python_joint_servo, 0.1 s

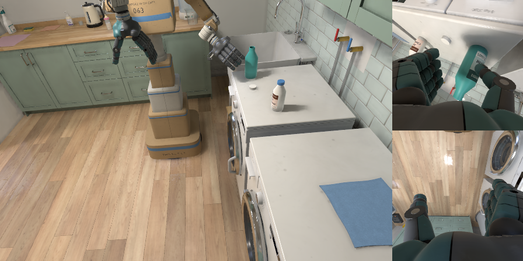R joints 90 -1 24 17 -107 -65, 680 8 1206, 0 0 -100, 0 100 0, 156, tips 0 -96 181, 43 93 184, 14 93 184, -14 93 184, -43 93 184. L joints -22 32 127 -19 -80 12, 356 550 972, 44 67 -59, -88 19 -44, 86, tips 0 58 180, 43 -54 184, 14 -54 184, -14 -54 184, -43 -54 184. Torso joints 641. Camera 1801 326 1683, -75 -5 -66, 2 100 -10
right.servo_j([1.577, -0.018, 0.420, 0.298, -1.876, -1.141])
right.gripper.move(0.156)
right.move_thumb(0.000, -0.096, 0.181)
right.move_index(0.043, 0.093, 0.184)
right.move_middle(0.014, 0.093, 0.184)
right.move_ring(-0.014, 0.093, 0.184)
right.move_little(-0.043, 0.093, 0.184)
left.servo_j([-0.385, 0.555, 2.219, -0.332, -1.397, 0.210])
left.gripper.move(0.086)
left.move_thumb(0.000, 0.058, 0.180)
left.move_index(0.043, -0.054, 0.184)
left.move_middle(0.014, -0.054, 0.184)
left.move_ring(-0.014, -0.054, 0.184)
left.move_little(-0.043, -0.054, 0.184)
torso.move(0.641)

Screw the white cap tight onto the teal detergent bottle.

right.servo_j([1.564, -0.020, 0.447, 0.294, -1.888, -1.137])
left.servo_j([-0.246, 0.614, 2.139, -0.139, -1.489, 0.464])
left.gripper.move(0.065)
left.move_thumb(0.000, 0.046, 0.180)
left.move_index(0.043, -0.042, 0.184)
left.move_middle(0.014, -0.042, 0.184)
left.move_ring(-0.014, -0.042, 0.184)
left.move_little(-0.043, -0.042, 0.184)
